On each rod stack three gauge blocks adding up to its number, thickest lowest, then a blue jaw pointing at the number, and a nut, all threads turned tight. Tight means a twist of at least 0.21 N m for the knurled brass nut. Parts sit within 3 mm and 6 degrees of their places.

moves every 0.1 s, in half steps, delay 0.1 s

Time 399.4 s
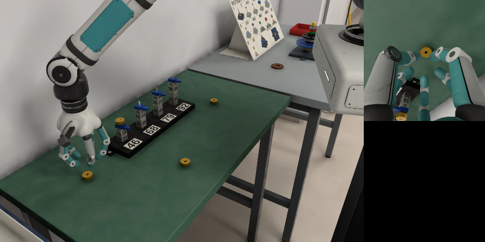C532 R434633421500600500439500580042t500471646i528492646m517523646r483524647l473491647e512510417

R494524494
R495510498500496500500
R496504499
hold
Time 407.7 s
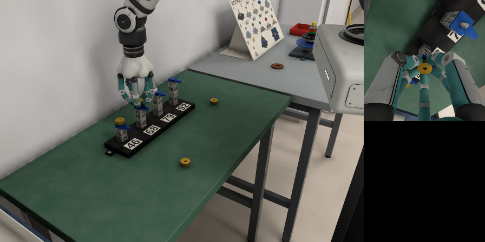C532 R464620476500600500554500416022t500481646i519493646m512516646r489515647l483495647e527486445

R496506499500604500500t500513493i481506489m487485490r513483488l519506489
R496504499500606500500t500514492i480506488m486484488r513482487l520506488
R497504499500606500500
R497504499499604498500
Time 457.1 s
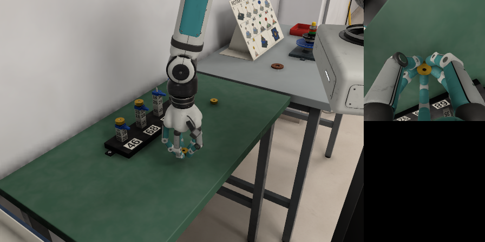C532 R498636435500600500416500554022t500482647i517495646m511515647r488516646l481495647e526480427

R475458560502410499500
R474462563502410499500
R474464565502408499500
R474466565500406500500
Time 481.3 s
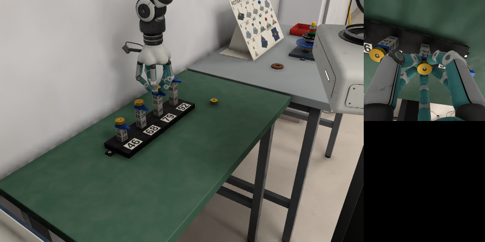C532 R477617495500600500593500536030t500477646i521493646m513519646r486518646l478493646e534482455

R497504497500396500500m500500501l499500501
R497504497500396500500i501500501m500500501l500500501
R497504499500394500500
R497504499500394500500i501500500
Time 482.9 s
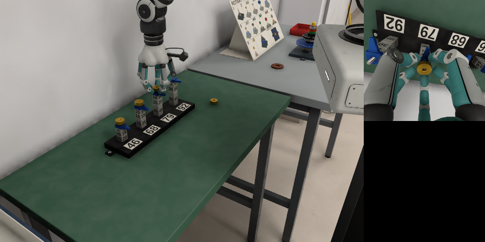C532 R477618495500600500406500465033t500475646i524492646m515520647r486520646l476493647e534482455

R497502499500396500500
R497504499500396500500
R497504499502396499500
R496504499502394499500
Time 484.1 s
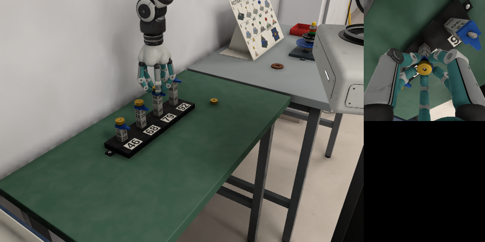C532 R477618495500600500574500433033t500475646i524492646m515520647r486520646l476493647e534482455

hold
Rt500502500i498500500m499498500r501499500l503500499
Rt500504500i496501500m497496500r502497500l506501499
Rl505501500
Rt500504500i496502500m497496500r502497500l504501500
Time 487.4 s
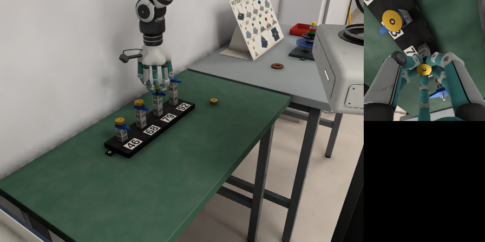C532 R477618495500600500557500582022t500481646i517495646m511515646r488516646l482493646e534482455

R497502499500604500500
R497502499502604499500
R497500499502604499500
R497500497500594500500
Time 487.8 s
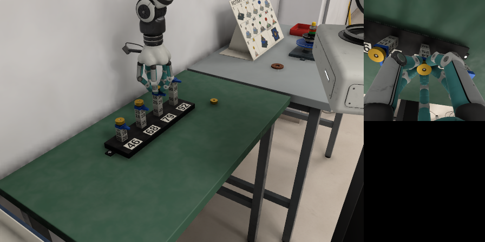C532 R477618495500600500598500518022t500481646i517495646m511515646r488516646l482494646e534482455

R497502497500578500500
R497502499500548500500
R497500497500520500500
hold
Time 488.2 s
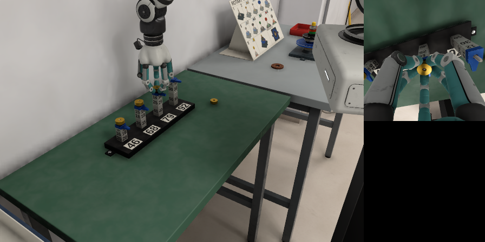C532 R477618495500600500596500471022t500481646i517495646m511515646r489516646l482494646e534482455

hold
Rt500507496i490504494m491492494r506491494l512504493
Rt500502499i498501499m498498499r502498499l503501499
R497502497500498500500t500499500i501500500m500501500r500501500l499500500
R497502499500494500500
R497502499499472498500t500499500m500500499r499500500l499500500
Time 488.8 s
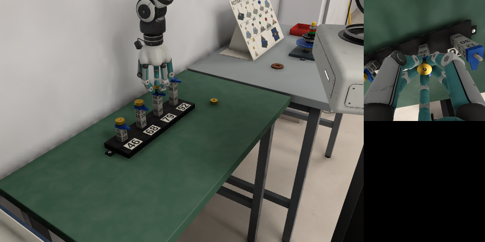C532 R477618495500600500596501471025t500480646i519494646m513516647r488517646l481494646e534482455

R497502499499446498500i500500499m500500499r499500499
R497504497500420500500t500497499i502499499m502502499r498502499l497499499
R497504497500404500500i502498499
R497504497500398500500t500498500m502502500r499502500
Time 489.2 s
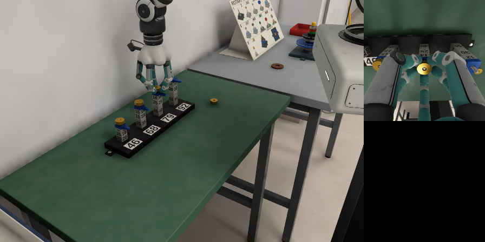C532 R477618495500600500600500508027t500479646i520494646m513517646r487518646l479494646e534482455

R496504499500396500500i502499500r500500501
R497502499500396500500t500499501i502500501r500500501l499500501
R497502499500396500500r500500501
R497504499500396500500i501500501m500501501l499500501
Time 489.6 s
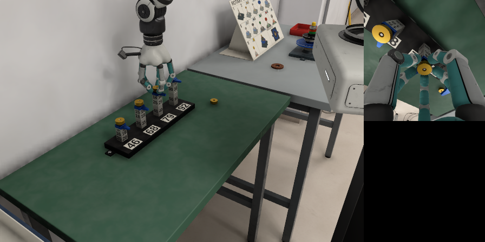C532 R477618495500600500566500575032t500476646i522493646m515519646r486519646l477493646e534482455

R497504499500396500500
R497504497500396500500m500501500
R497502497500396500500
R497502499500396500500t500499500
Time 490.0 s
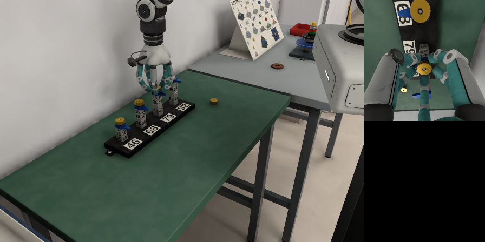C532 R477618495500600500494500600033t500476646i524493647m515520647r486520647l476493647e534482455

R497502499500396500500
R497504499500396500500
R497504499502396499500
R497504499502398499500
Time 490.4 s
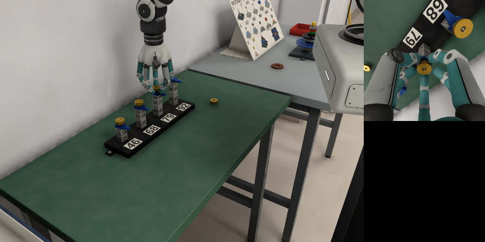C532 R477618495499600499426500567033t500475646i524493647m515520646r486520647l476493647e534482455

R497502497500398500500
R497502499500396500500
R497502499500396500500
R497504499501396497500
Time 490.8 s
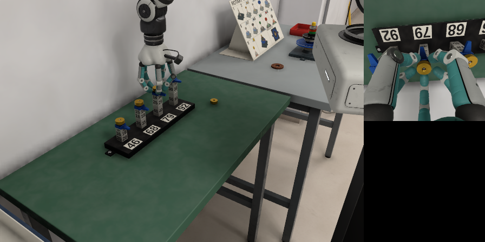C532 R477618495499600500400499496034t500475646i524493647m515520646r486520647l476493647e534482455

R496504499502396499500
R495504498500396500500
R497502499500396500500
R497504499500398500500
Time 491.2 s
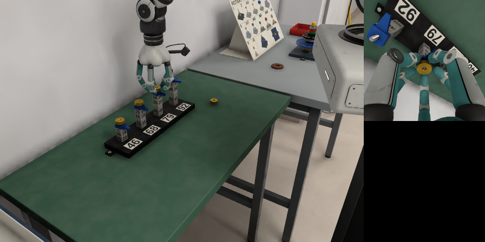C532 R477618495500600500432500427034t500475646i524493647m515520646r486520647l476493647e534482455

R497504499500412500500
R497504499500428500500
R497502499502458499500
R497502499502484499500
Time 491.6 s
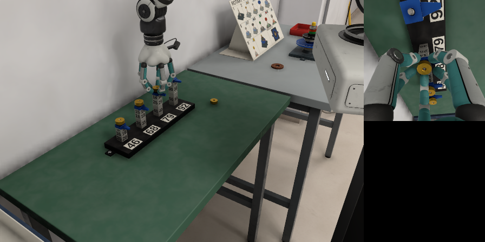C532 R477618495500600500491500400034t500475646i524493647m515520646r486520647l476493647e534482455

hold
hold
Rt500501500i498500500m499499500r501499500l501500500
R497504497499502498500t500504500i495501500m497497500r503496500l505501500
Rt500505500
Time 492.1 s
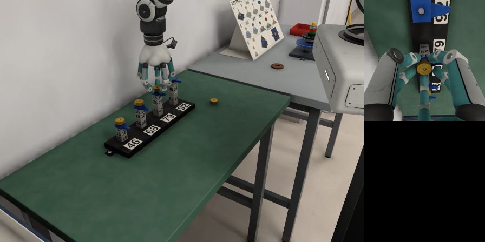C532 R477618495500600500498500400033t500475646i523493647m515520646r486519647l476493647e534482455

R495504498500502500500i495502500m497496500r503496500l505501500
Rt500505500i495502500m497496500r503496500l505502500
R497502499500506500500t500499500i499500499m497496500r500500499l500500499
R497504499500528500500t500503499i493502497m497496498r504494497l506502497
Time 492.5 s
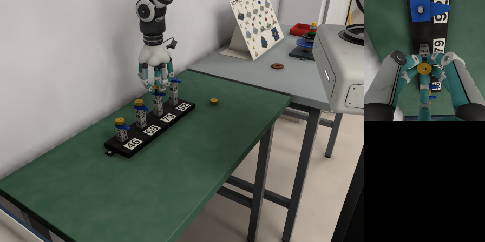C532 R477618495500600500497500400025t500479647i520494648m512517647r488517647l480493647e534482455

R497504499500554500500t500511494i482506490m491487491r510485490l517505490
R497504499500578500500t500519489i474510483m485479483r516477483l527508483
R497502499500596500500t500521487i472510480m483478481r517475480l529509480
R497502499500604500500i472510480
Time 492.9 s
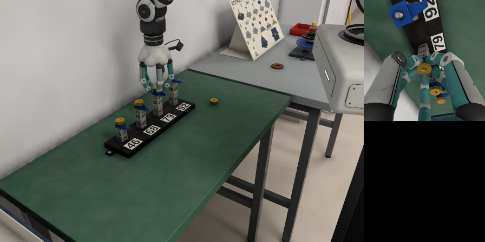C532 R477618495500600500461500408022t500481646i518494647m511515646r490516646l482494646e534482455

R497502499499604498500t500519488
R497502497499604498500
R497502497500604500500r515474480
R497500497500604500500
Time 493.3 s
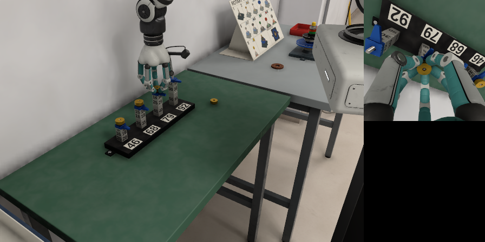C532 R477618495500600500408500461021t500482646i517494646m510515646r490516646l482494646e534482455

R497500497500604500500
R497502497499604498500
R497500497499604498500
R497500499500604500500
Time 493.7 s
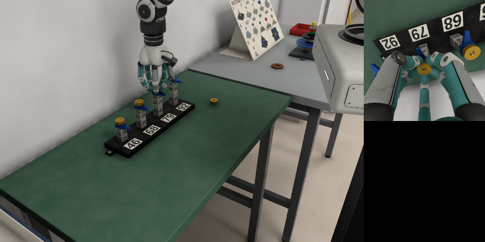C532 R477618495500600500407500537021t500482646i517494646m510515646r490516646l482494646e534482455

R497502497500604500500
R497500497500604500500
R497500497500604500500
R497500497500604500500
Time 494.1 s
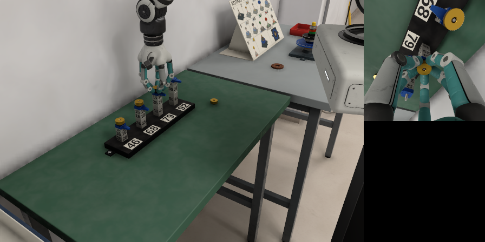C532 R477618495500600500460500592021t500482646i517494646m510515646r490516646l482494646e534482455

R497500497500604500500
R497500497500600500500
R495500498500586500500
R495500498500572500500i473510481m482479481r513473480l528507481
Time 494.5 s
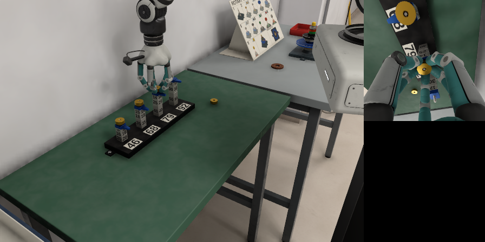C532 R477618495500600500534500594021t500482646i517494646m512514646r491516646l482495646e534482455

R495500498500566500500
R496500499500566500500t500519489i473512481m481480481r511471480l528505482
R496500499500566500500
R497500497500566500500i476515481m479483482r508469480l530500481
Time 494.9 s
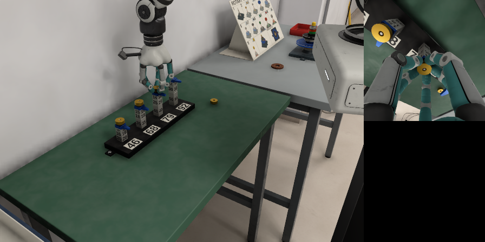C532 R477618495500600500576500565021t500482645i516491646m513512645r493518646l481498646e534482455

R497500497500566500500i478518482m477485483r507469480l531496481
R497500497500566500500i478520482m475486483l531493482
R497500497500568500500i479521482m474487483r507468479l531492481
R497500497500568500500
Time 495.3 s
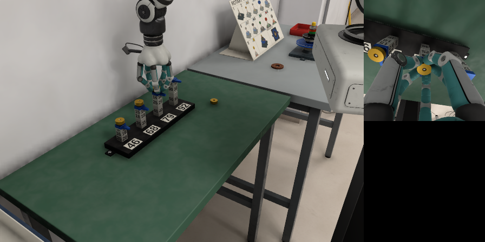C532 R477618495500600500598500522021t500482645i515490646m515511645r492517646l481500646e534482455

R497500497500566500500i479522481m473488482l531491481
R497500499500558500500i479523481m472488482l532490481
R497500499500536500500
Ri480524481m471489481r508469479l532488480
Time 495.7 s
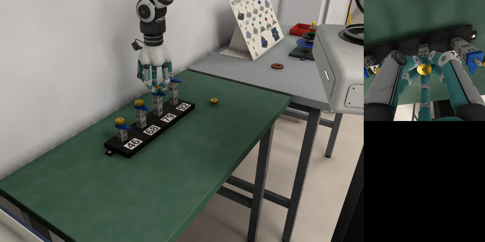C532 R477618495500600500597500476021t500482646i515490646m515511645r491516646l482499646e534482455

Ri480524481m470490482l532488480
hold
R495500498t500513493i484514488m482488488r509480487l523494488
Rt500503499i495502498m496497498r503495498l506500498
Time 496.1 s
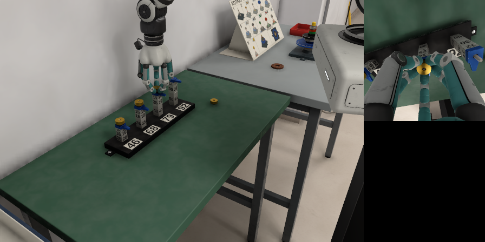C532 R477618495500600500596500472021t500481646i517494646m513512645r489515646l481496646e534482455

Rt500499501i500496501m502499500r502500500l491511504
Rt500498500i501497501m502499500l491510503
R498504494501500497500i501498500m501499499r501499499
Rt500498499i501499499m500500499r500499499l497504500
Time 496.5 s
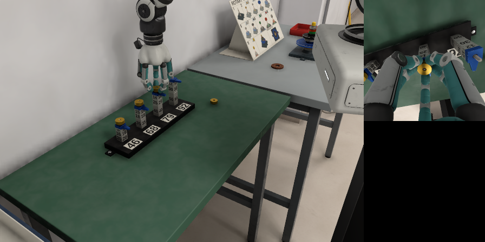C532 R476618495499600500596500471025t500481647i518492647m516513646r489519648l483489647e534482455

R497498499500500500500t500496500i503498499m501503499r498501499l496503500
R497478499t500491500i509498499m502508500r494506499l490502500
R507460502500488500500i509499499m501511500r493506499l492499499
R529458515500454500500t500495500i507500500m500508501r495504500l494497500
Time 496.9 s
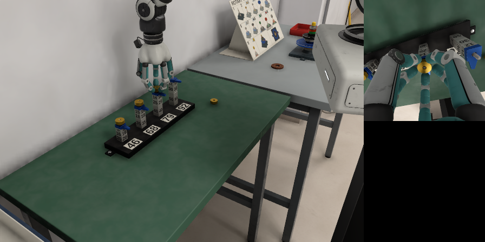C532 R477616495500600500596500471031t500476646i521490646m517515645r488520646l478494647e534481454

R552466526499424498500t500499501i503501501
R562480531499412498500l500498501
R567492533500412500500l500499500
R567502533500412500500
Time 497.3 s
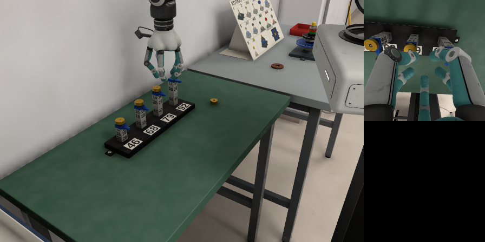C532 R487608500500600500598500518042t500471647i528490647m517523646r483524646l472492647e542473455

R567510533502412499500
R567520533501414497500
R565530532501412497500
R562540531500410500500
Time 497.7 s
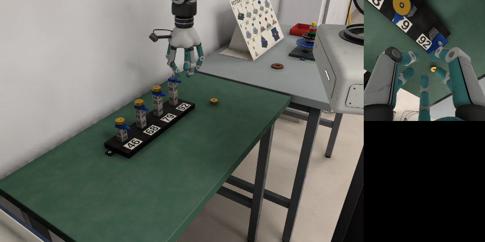C532 R502609508499600500567500574042t500472647i527491647m517523646r483524646l472491646e549470460

R560548530500410500500
R554554527502410499500
R551560524502410499500
R549562523501408497500
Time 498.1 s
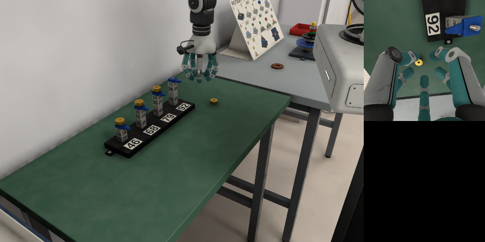C532 R515619515499600500506500600042t500472647i527491647m517523646r483524646l472491646e552473467

R544564522501406497500
R537560519500414500500
R523554511500436500500
R512542504502460499500
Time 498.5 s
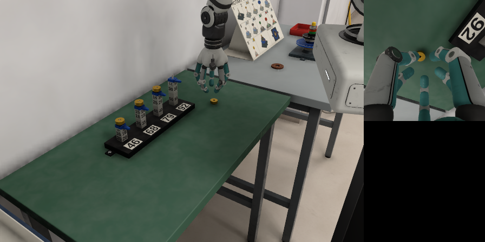C532 R525632521499600499442500582042t500472647i527491647m517523646r483524646l472491646e553481476

R502524499502482499500
hold
R497502499
hold
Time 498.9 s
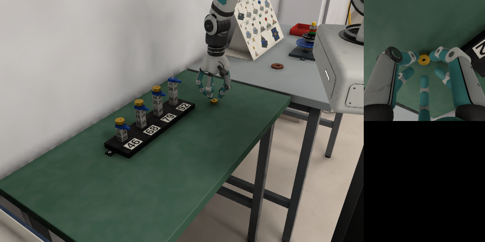C532 R527637521499600500428500570042t500472647i527491647m517523646r483524646l472491646e553485478

hold
R497514497
R497526497
R497534499499498498500
R497534499
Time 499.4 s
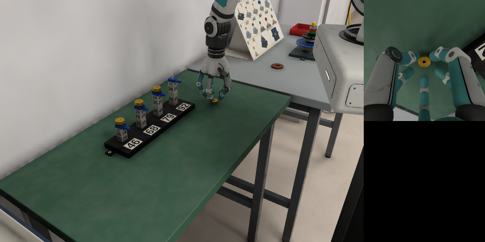C532 R528639521499600500429500570042t500472647i527491647m517523646r483524646l472491646e552487479

R497528497
R497518499
hold
hold
